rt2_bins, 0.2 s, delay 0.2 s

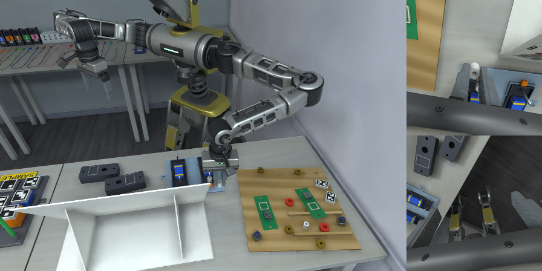R 391 -99 310, 0 0 -100, 0 -100 0, 110. L 330 378 97, 0 1 -100, 64 -77 0, 15. Base. Camera 819 700 772, -61 -48 -63, -60 80 -2

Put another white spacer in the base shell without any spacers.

0 128 128 128 128 128 128 0 140 91 132 128 129 134 240 128 128 128
